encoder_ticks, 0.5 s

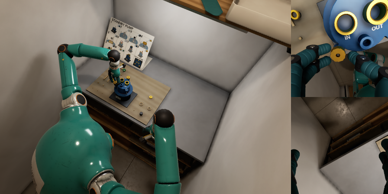R joints -6 140 76 104 -39 104 154, 325 -180 358, 0 0 -100, 0 100 0, 126, tips 0 -75 146, 12 74 147, -12 74 147. L joints 65 108 -20 124 -65 97 -38, 365 352 185, 0 0 -100, 13 -99 0, 26, tips 0 22 145, 12 -21 147, -12 -21 146. Torso joints 401. Base. Camera 72 -377 1145, 36 45 -82, 87 -49 11
1985,3644,2918,3233,1607,3228,3801,126,0,-75,146,12,74,147,-12,74,147,2793,3277,1819,3457,1307,3150,1621,26,0,22,145,12,-21,147,-12,-21,146,401,0,0,2048

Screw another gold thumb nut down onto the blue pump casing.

1985,3644,2918,3233,1607,3228,3801,126,0,-75,146,12,74,147,-12,74,147,2792,3276,1813,3456,1302,3144,2084,17,0,19,145,12,-16,147,-12,-15,146,401,0,0,2048
